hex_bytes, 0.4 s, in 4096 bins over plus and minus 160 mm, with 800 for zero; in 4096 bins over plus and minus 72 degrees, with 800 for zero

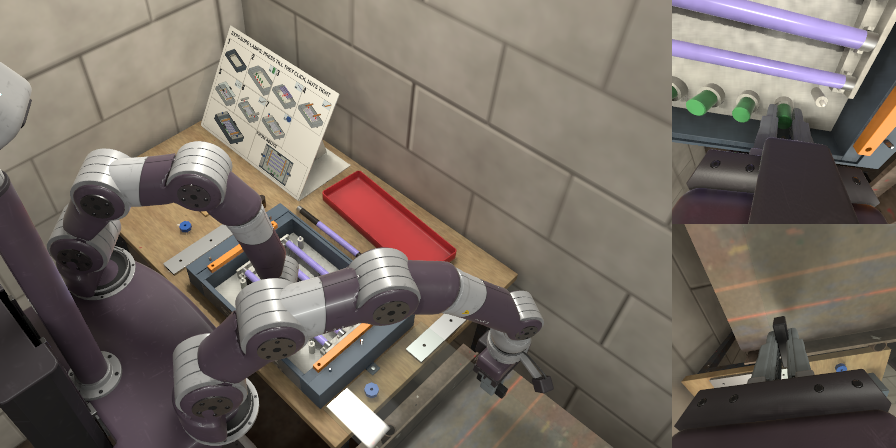R 283 1118 588, -2 100 0, -72 -2 -69, 14. L -110 1205 734, 0 100 0, 70 0 -71, 20. Base. Camera 1241, -1 75 66, 100 1 0

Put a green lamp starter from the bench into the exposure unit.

7FE8067FC800800800EBC7FC80185A800800800E57800800800
